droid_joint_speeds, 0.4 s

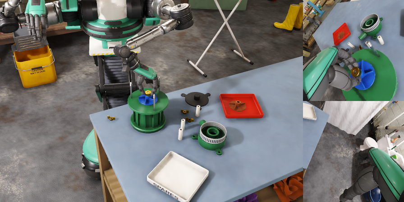R joints 80 73 -24 127 -92 110 -135, 362 -283 1240, 1 -1 -100, 100 0 1, 96, tips 15 -12 123, 21 106 124, 4 106 125, -13 107 122, -28 104 102. L joints 107 22 -107 90 83 -110 148, 500 127 994, 0 0 -100, -10 -100 0, 22, tips 16 -28 125, 24 -65 126, 7 -65 126, -10 -40 66, -21 -39 60. Torso joints 281. Base. Camera 1574 -8 1782, -78 11 -61, 14 99 1

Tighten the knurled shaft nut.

[0.00, 0.00, 0.00, 0.01, 0.00, 0.00, 0.00, 0.00, 0.000, 0.000, 0.000, 0.000, 0.000, 0.000, 0.000, 0.000, 0.000, 0.000, 0.000, 0.000, 0.000, 0.000, 0.000, 0.20, 0.54, -0.15, 0.83, -0.68, 0.79, -1.30, 0.98, 0.008, -0.074, -0.034, -0.007, 0.047, -0.017, -0.003, 0.038, -0.019, 0.000, 0.000, -0.008, -0.001, 0.000, -0.007, 0.002, 0.000, 0.000, 0.000]
